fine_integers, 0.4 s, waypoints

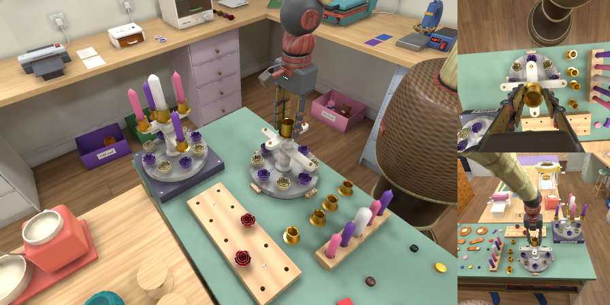R 498 247 188, 0 0 -100, -76 66 0, 43. Camera 468 812 639, 25 -67 -70, -96 -28 -7
49840,24750,18801,13037,-28560,23,4281

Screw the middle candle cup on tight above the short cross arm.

49859,24666,18837,23332,-21102,-8,4653
